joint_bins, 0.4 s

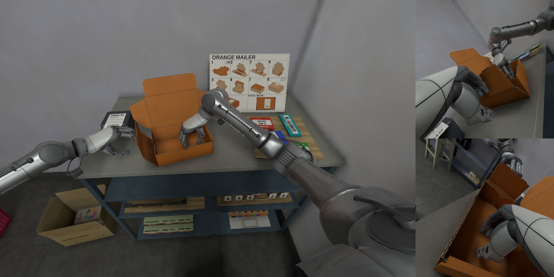R joints 44 31 -27 89 75 -85 -41, 668 -140 859, 0 0 -100, 11 99 0, 31, tips 15 26 134, 25 75 136, 6 72 135, -11 72 131. L joints 47 56 -53 105 105 -21 -37, 669 104 924, 25 -53 -81, -34 74 -59, 39, tips 14 -23 134, 25 -78 135, 7 -79 135, -11 -79 131. Torso joints 706. Base. Head -19 43. Camera 129 -25 1410, 69 -24 -69, -32 -95 0

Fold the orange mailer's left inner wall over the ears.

128 128 128 128 128 128 128 81 128 130 128 128 126 128 128 128 128 128 128 128 124 86 174 73 183 46 46 99 128 128 128 128 128 128 128 128 128 128 128 128 129 128 128 128 128 128
